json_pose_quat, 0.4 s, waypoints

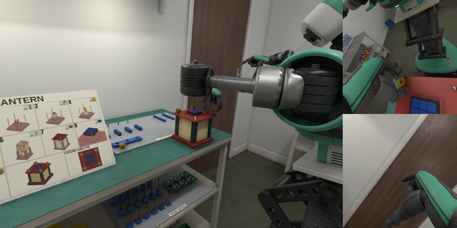R 564 -383 329, 65 0 -76, 76 -1 65, 72, tips 16 -12 123, 15 106 123, 6 44 74, -10 40 66, -21 39 59. L 474 51 157, 0 0 -100, 82 57 0, 21, tips 16 -28 124, 24 -65 126, 6 -64 126, -10 -41 57, -22 -40 52. Base. Camera -96 763 416, 74 -61 -30, -63 -78 4
{"right": {"position": [0.564, -0.383, 0.329], "rotation": [0.243, 0.668, 0.660, 0.244], "gripper": 0.072, "thumb": [0.016, -0.012, 0.123], "index": [0.015, 0.106, 0.123], "middle": [0.006, 0.044, 0.074], "ring": [-0.010, 0.040, 0.066], "little": [-0.021, 0.039, 0.059]}, "left": {"position": [0.474, 0.051, 0.157], "rotation": [0.001, 0.462, 0.887, 0.001], "gripper": 0.021, "thumb": [0.016, -0.028, 0.124], "index": [0.024, -0.065, 0.126], "middle": [0.006, -0.064, 0.126], "ring": [-0.010, -0.041, 0.057], "little": [-0.022, -0.040, 0.052]}, "base": [0.000, 0.000, 0.000]}

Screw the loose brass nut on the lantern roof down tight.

{"right": {"position": [0.564, -0.382, 0.330], "index": [0.015, 0.105, 0.124], "little": [-0.021, 0.038, 0.060]}, "left": {"position": [0.474, 0.052, 0.158], "rotation": [-0.001, 0.026, 1.000, -0.003], "gripper": 0.029, "thumb": [0.016, -0.025, 0.124], "index": [0.024, -0.069, 0.126], "middle": [0.006, -0.068, 0.125], "ring": [-0.010, -0.042, 0.056], "little": [-0.021, -0.040, 0.052]}}
